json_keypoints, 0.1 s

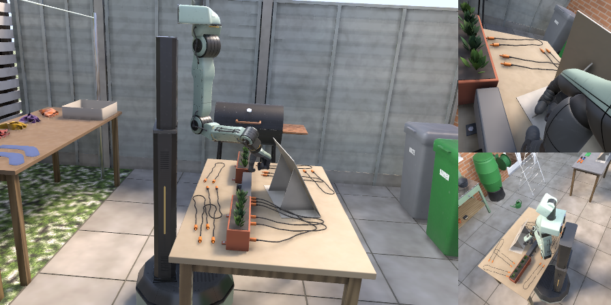R 357 -136 124, -9 12 -99, 82 57 0, 12, tips 22 35 129, 23 79 130, 8 53 90, -13 48 80. Base. Camera -34 -1981 803, 12 95 -30, 99 -11 5
{"arm": {"points": [367.6, -150.2, 242.9, 343.8, -144.6, 124.3, 370.1, -126.6, 124.2], "thumb": [22.2, 34.8, 128.7], "index": [23.3, 78.8, 130.1], "middle": [7.7, 52.6, 89.7], "ring": [-13.3, 48.4, 79.6]}, "base": [0.0, 0.0, 0.000]}

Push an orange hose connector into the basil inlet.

{"arm": {"points": [366.2, -147.0, 247.4, 342.3, -141.9, 128.8, 368.4, -123.3, 128.7], "thumb": [21.6, 34.7, 128.9], "index": [23.2, 78.7, 130.0], "middle": [7.7, 52.8, 90.0], "ring": [-13.4, 48.9, 79.0]}}
